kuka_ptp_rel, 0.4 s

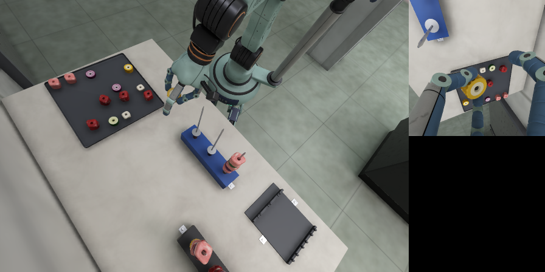R joints 17 -3 80 -5 74 53, 470 -154 287, 23 -22 -95, 34 -90 29, 58, tips 0 -7 147, 50 29 147, -39 25 148. Torso joints 63. Base. Camera 773 -45 743, -44 0 -90, -32 93 16

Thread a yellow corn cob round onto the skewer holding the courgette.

PTP_REL {A1 -19.81, A2 -2.39, A3 0.68, A4 -12.75, A5 -3.20, A6 18.97}
GRIP(43.5)
